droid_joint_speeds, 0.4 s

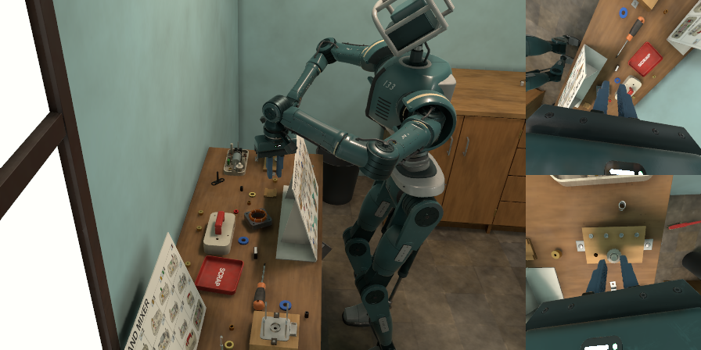R joints 70 62 -106 105 -117 57 -128, 413 -306 66, 13 0 -99, 3 -100 1, 24. L joints 98 52 -85 88 -85 102 138, 500 297 371, 0 -1 -100, 98 18 0, 16. Torso joints 476. Base. Camera 654 1619 1275, -8 -82 -56, -100 8 2

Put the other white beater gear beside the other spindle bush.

[0.00, -0.05, -0.09, -0.08, -0.02, -0.09, 0.02, 0.78, 0.00, 0.00, 0.00, 0.00, 0.00, 0.00, 0.00, 0.85, 0.002, 0.000, 0.000, 0.000]
